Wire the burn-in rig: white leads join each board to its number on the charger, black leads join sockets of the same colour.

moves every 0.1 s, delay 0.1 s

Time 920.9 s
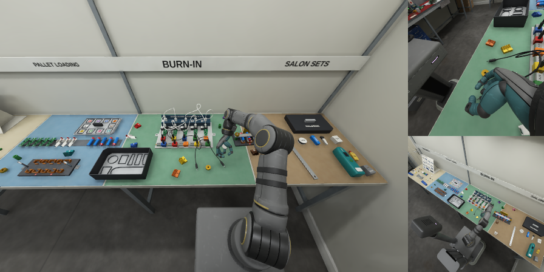C547 R531650353539562432411544489009t514524590i514555592m506536562e554580321 E500548

R495506511504490519500
R495506511505490519500
R495506511505491519500
R495506512505491518500
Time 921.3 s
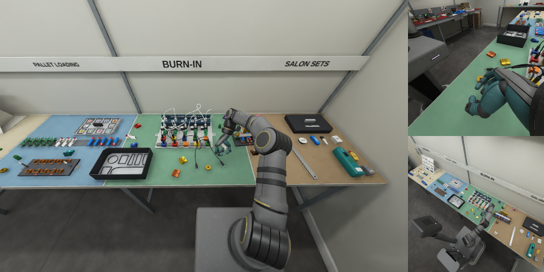C547 R528653358530574440405522479009t514524590i514555592m506536562e556586323 E500548

R495506512505492517500
R496507510504494513500
R497508507503496508500
R497508505
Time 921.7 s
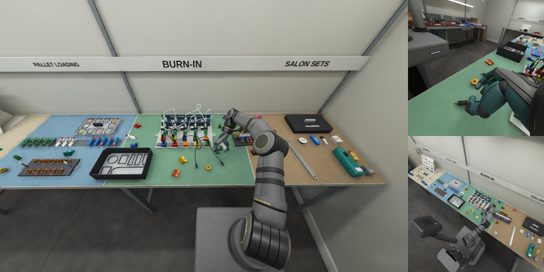C547 R526655362519582447405503470009t514524590i514555592m506536562e557592325 E500548

R498508505501499502500
R499506504
hold
hold
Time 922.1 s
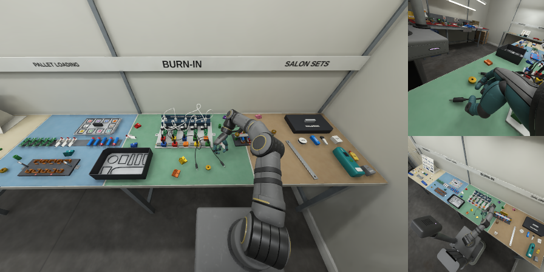C547 R525658364517584448405500468009t514524590i514555592m506536562e556595326 E500548

hold
R501504497504494502500
R502508494508488504500
R502511491511484506500e510491495
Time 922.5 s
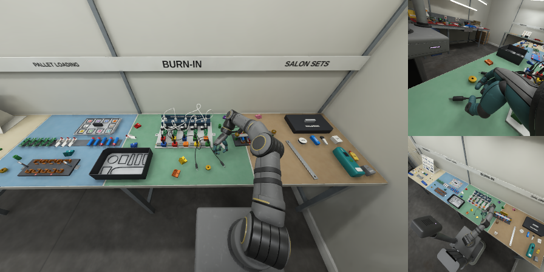C547 R525659364518585451407499465009t514524590i514555592m506536562e556595326 E500548

R502512490511483506500e510490494
R502513489511483506500
R502515489510485505500
R502520489507490503500
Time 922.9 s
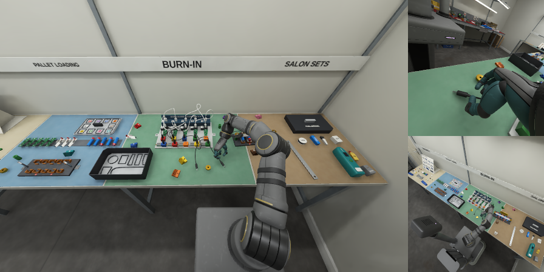C547 R526664361520592467416499446009t514524590i514555592m506536562e559592325 E500548

R503523491
R503521493
R502516496
hold
